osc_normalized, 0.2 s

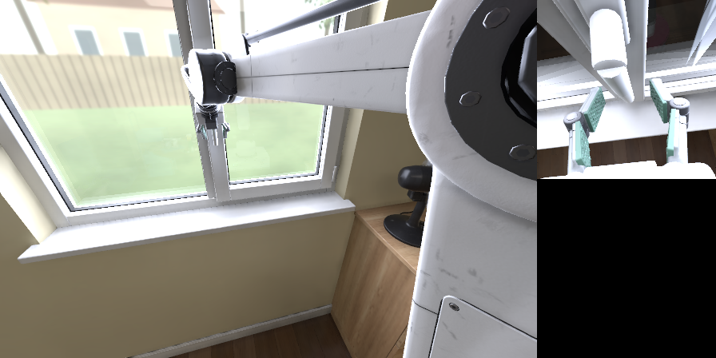R 771 202 1387, 69 -1 -72, -1 -100 0, 58. Base. Head -14 28. Camera 68 178 1569, 86 -21 -47, -24 -97 0

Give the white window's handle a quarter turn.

[0.000, 0.000, 0.000, 0.000, 0.000, 0.000, 0.72, 0.000, 0.000, 0.000, 0.000, 0.000]
